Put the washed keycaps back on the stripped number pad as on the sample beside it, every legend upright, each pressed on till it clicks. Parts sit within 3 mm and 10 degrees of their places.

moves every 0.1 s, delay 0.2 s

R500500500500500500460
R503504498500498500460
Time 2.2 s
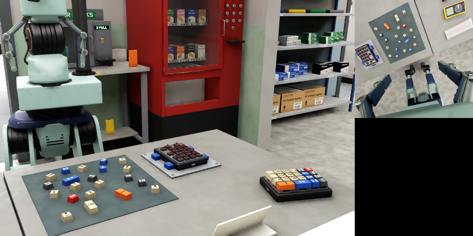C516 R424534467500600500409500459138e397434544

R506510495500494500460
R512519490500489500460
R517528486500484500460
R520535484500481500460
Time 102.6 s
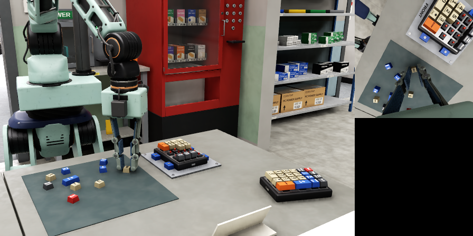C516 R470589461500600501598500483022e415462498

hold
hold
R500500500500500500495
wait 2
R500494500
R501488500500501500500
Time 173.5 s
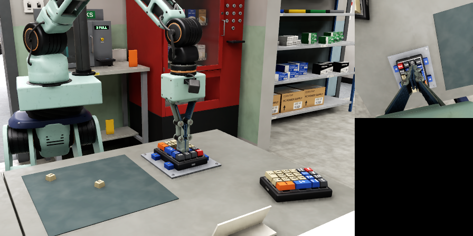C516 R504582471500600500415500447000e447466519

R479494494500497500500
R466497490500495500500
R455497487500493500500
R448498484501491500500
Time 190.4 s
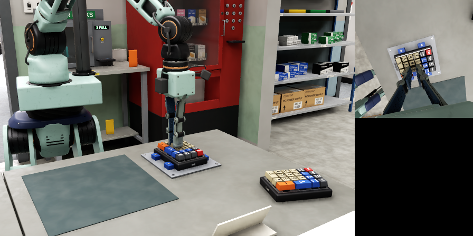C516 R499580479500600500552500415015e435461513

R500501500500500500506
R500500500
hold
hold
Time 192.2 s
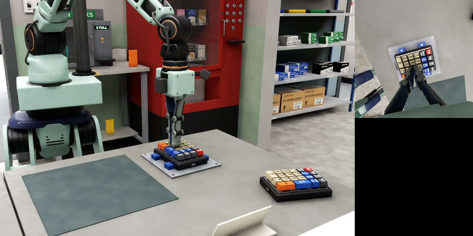C516 R499580479500600500552500415004e435461513

R500506501
R500508501
R500510500
R500510500500500501497
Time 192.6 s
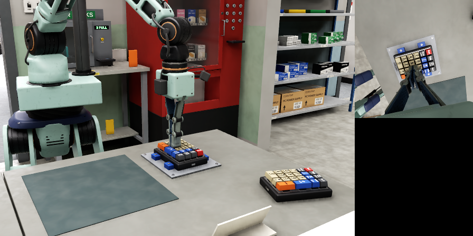C516 R499581479501600500552499415000e435461512

hold
R500505500500500500507
R500502500501500500497
hold
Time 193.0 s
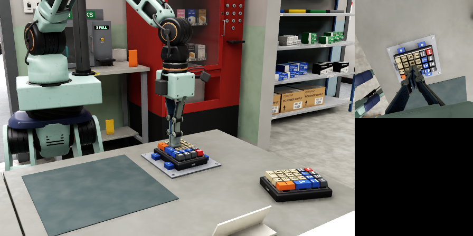C516 R499581479500600499553500415000e436462512

hold
hold
hold
R500496500500500500506
R500489500500500500529
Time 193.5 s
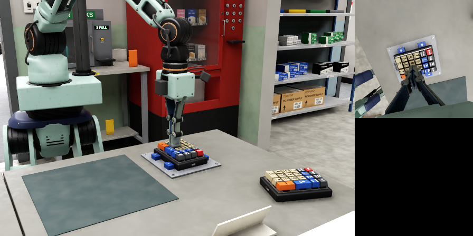C516 R499581479500600500553500415000e435462512

R498478502
R495469504500500500537
R491462507
R488460510500500500523
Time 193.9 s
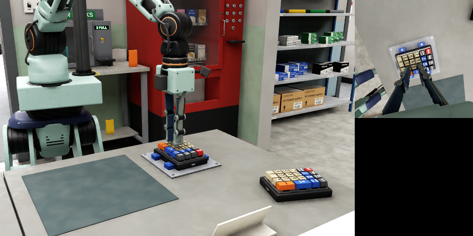C516 R498576479500600500552500415032e434459514

R485461512
R483465513
R486474511
R489482508501500500500
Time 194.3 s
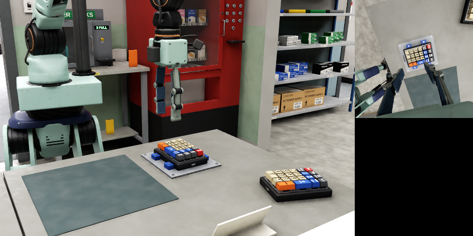C516 R493560483500600499553499415070e425449521

R493490504
R497495502
hold
hold
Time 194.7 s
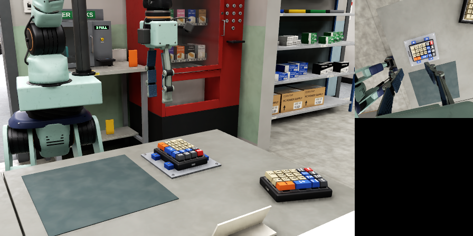C516 R488551487501600500553499415070e419444527

hold
hold
hold
hold
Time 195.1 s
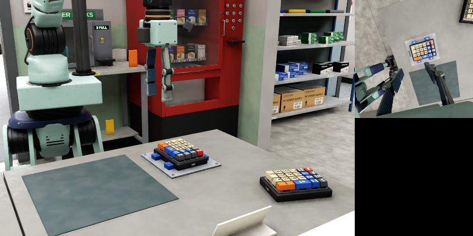C516 R488550487500600500553500415070e419444527

hold
hold
hold
hold
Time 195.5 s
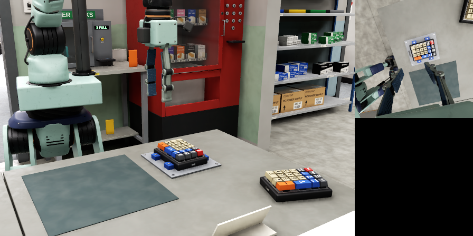C516 R488550487500600500553500415070e419444527

hold
hold
hold
hold
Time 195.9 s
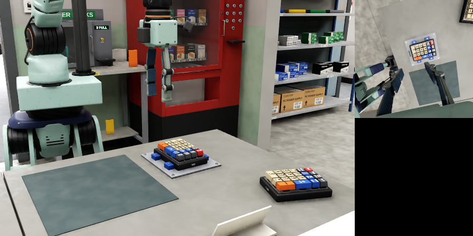C516 R488550487500600500553500415070e419444527

done
